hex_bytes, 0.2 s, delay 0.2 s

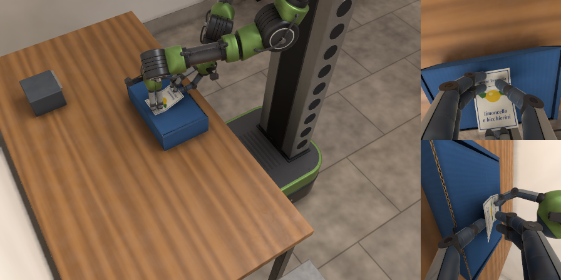R -99 991 959, -72 51 -46, -43 -86 -28, 14, tips 0 -16 146, 12 16 147, -12 15 146. L -175 1011 915, -5 100 -1, -29 0 96, 14, tips 0 16 145, 12 -16 147, -12 -14 146. Base. Camera 1099, 1 80 60, 100 -1 0

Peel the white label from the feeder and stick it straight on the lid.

7FF7FA7F0800800800E428008047F2800800800800800800800800800800800800D7680080080080081B7FC8007F3800800800800
